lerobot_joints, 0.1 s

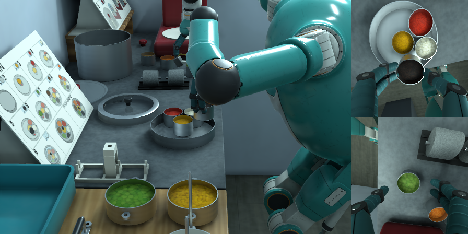R joints 113 96 -81 130 102 -82 45, 398 -286 893, 0 0 -100, 98 22 0, 88, tips 0 -53 145, 12 52 147, -12 52 147. L joints 98 73 -50 138 -78 99 -19, 350 171 915, 1 0 -100, -31 -95 0, 50, tips 0 36 145, 12 -31 147, -12 -30 146. Torso joints 382. Base. Camera 327 1370 1463, 8 -89 -44, -100 -7 -3
{"right_j1.pos": 112.6, "right_j2.pos": 96.5, "right_j3.pos": -80.9, "right_j4.pos": 129.7, "right_j5.pos": 101.7, "right_j6.pos": -82.1, "right_j7.pos": 45.3, "right_grip.pos": 69, "right_thumb_x.pos": 0.0, "right_thumb_y.pos": -53.0, "right_thumb_z.pos": 145.2, "right_index_x.pos": 11.5, "right_index_y.pos": 51.6, "right_index_z.pos": 146.8, "right_middle_x.pos": -11.5, "right_middle_y.pos": 51.6, "right_middle_z.pos": 146.8, "left_j1.pos": 97.9, "left_j2.pos": 72.8, "left_j3.pos": -49.8, "left_j4.pos": 138.0, "left_j5.pos": -77.5, "left_j6.pos": 98.8, "left_j7.pos": -18.6, "left_grip.pos": 40, "left_thumb_x.pos": 0.0, "left_thumb_y.pos": 36.3, "left_thumb_z.pos": 145.3, "left_index_x.pos": 11.5, "left_index_y.pos": -30.9, "left_index_z.pos": 146.6, "left_middle_x.pos": -11.5, "left_middle_y.pos": -30.4, "left_middle_z.pos": 146.4, "t1.pos": 381.9, "forward.pos": 0.0, "left.pos": 0.0, "turn_left.pos": 0.0}

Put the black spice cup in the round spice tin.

{"right_j1.pos": 112.6, "right_j2.pos": 96.5, "right_j3.pos": -80.9, "right_j4.pos": 129.7, "right_j5.pos": 101.7, "right_j6.pos": -82.1, "right_j7.pos": 45.3, "right_grip.pos": 70, "right_thumb_x.pos": 0.0, "right_thumb_y.pos": -53.1, "right_thumb_z.pos": 145.2, "right_index_x.pos": 11.5, "right_index_y.pos": 51.8, "right_index_z.pos": 146.8, "right_middle_x.pos": -11.5, "right_middle_y.pos": 51.8, "right_middle_z.pos": 146.8, "left_j1.pos": 96.6, "left_j2.pos": 73.1, "left_j3.pos": -50.1, "left_j4.pos": 138.6, "left_j5.pos": -78.9, "left_j6.pos": 98.2, "left_j7.pos": -19.0, "left_grip.pos": 28, "left_thumb_x.pos": 0.0, "left_thumb_y.pos": 22.9, "left_thumb_z.pos": 143.3, "left_index_x.pos": 11.5, "left_index_y.pos": -19.9, "left_index_z.pos": 144.5, "left_middle_x.pos": -11.5, "left_middle_y.pos": -19.5, "left_middle_z.pos": 144.3, "t1.pos": 381.9, "forward.pos": -0.2, "left.pos": -0.1, "turn_left.pos": 0.0}
